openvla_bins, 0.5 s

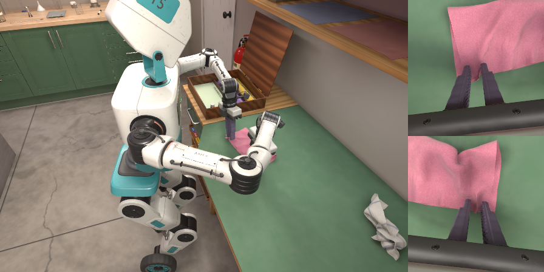R 220 111 1079, -6 64 76, 43 71 -56, 20. L 132 -1 1206, 9 85 53, 44 44 -78, 20. Base. Camera 812, -1 -75 -66

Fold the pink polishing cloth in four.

130 133 124 128 128 128 67 125 123 132 128 128 128 67 128 128 128
